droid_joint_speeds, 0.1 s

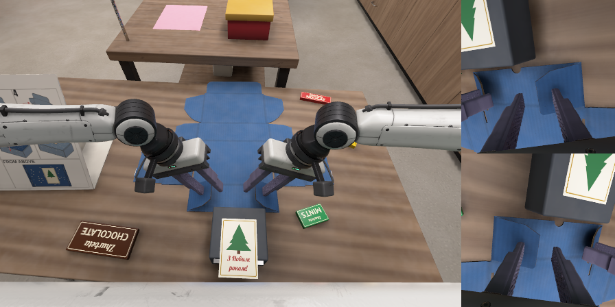R joints 79 44 -102 115 82 -53 71, 385 -66 52, 1 40 -92, 2 92 40, 44. L joints 80 41 -102 113 83 -53 70, 387 54 51, -1 -40 -92, 2 92 -40, 44. Torso joints 373. Base. Head 0 55. Camera 143 0 551, 57 0 -82, 0 -100 0

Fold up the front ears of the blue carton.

[0.34, 0.05, 0.03, 0.16, 0.15, -0.49, 0.12, 0.66, 0.33, 0.01, 0.03, 0.13, 0.13, -0.51, 0.15, 0.65, 0.006, 0.000, 0.000, 0.00, 0.00, 0.00]
